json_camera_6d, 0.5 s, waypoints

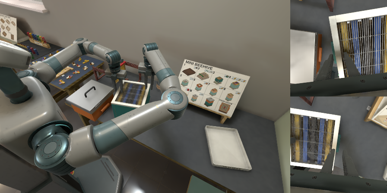R 26 -62 910, -1 71 71, 98 16 -14, 25. L -191 -48 995, -1 71 71, 98 16 -14, 35. Base. Camera 902, 1 -71 -71
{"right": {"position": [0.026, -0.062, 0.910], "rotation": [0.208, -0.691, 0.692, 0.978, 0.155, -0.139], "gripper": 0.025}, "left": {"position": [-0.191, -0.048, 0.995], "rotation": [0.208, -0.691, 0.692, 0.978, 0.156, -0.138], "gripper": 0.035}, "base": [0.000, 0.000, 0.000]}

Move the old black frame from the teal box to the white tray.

{"right": {"position": [0.015, -0.062, 0.914], "rotation": [0.208, -0.691, 0.692, 0.978, 0.155, -0.139], "gripper": 0.025}, "left": {"position": [-0.207, -0.052, 0.995], "rotation": [0.208, -0.691, 0.692, 0.978, 0.156, -0.138], "gripper": 0.000}, "base": [0.000, 0.000, 0.000]}
